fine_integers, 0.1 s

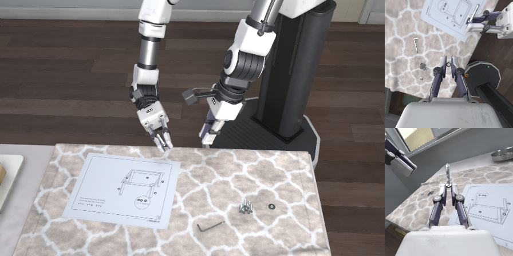R 664 144 856, 37 93 0, 89 -36 -30, 10. L 602 241 923, 32 -15 -94, -43 -90 0, 10. Camera 1017 666 1598, -44 -51 -74, -74 67 -2
66365,14384,85608,-15556,-7357,-12696,1028,60170,24126,92276,29402,-6733,5388,1002

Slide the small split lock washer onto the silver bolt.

66348,14428,85611,-15558,-7367,-12692,32,61845,21464,93910,29689,-6251,4997,724
